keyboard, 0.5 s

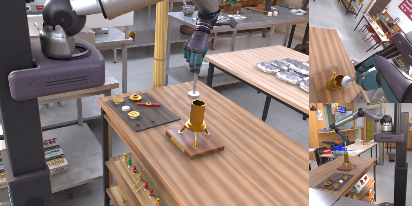R 180 429 1135, -1 100 0, -46 0 -89, 2, tips 15 38 124, 23 54 125, 6 57 125, -10 43 56, -22 42 51. Base. Camera 750, 2 45 89, 100 -5 0

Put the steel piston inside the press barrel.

> d7 f11 s5 q2 x2 thumb -1 0 1
